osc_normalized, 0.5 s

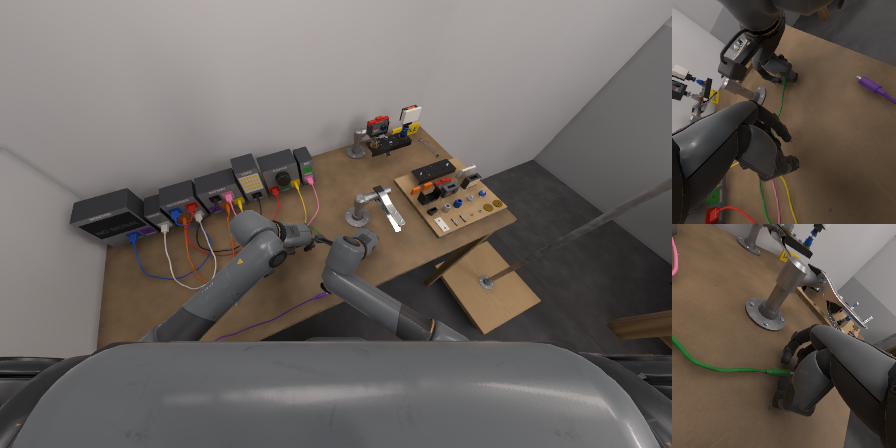R 438 -76 820, 6 -1 -100, 77 -63 5, 11, tips 17 28 107, 26 65 109, 6 44 75, -13 40 67. L 417 113 865, 13 17 -98, -42 90 10, 14, tips 20 -26 124, 25 -68 125, 6 -45 116, -12 -33 68. Base. Head 0 58. Camera 119 0 1484, 53 0 -85, 0 -100 0

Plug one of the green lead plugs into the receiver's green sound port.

[0.000, 0.000, 0.000, 0.000, 0.000, 0.000, 0.92, 0.003, 0.028, 0.001, -0.005, -0.032, 0.001, 0.000, 0.000, 0.000, 0.000, 0.000, 0.000, 0.000, 0.000, 0.000, 0.000, 0.000, 0.000, 0.71, 0.000, 0.000, 0.000, 0.000, 0.000, 0.000, 0.000, 0.000, 0.000, 0.000, 0.000, 0.000, 0.000, 0.000, 0.000, 0.000, 0.000]
